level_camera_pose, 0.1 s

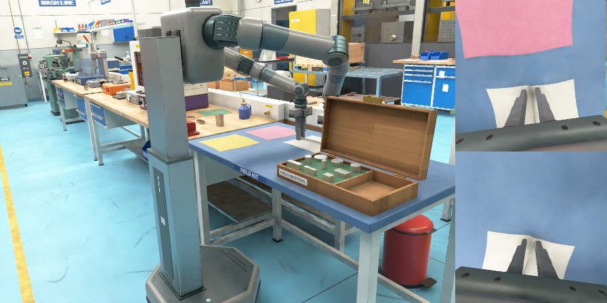R 478 552 1796, 0 100 0, -84 0 -54, 23. L 368 552 1977, 0 100 1, 84 0 54, 22. Base. Camera 566, -2 30 96, 100 5 0
R620638699500600500416500446023 L592638744500600501584500554022 B500500500

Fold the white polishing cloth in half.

R619639699500600500416500446020 L592639744500600500584500554022
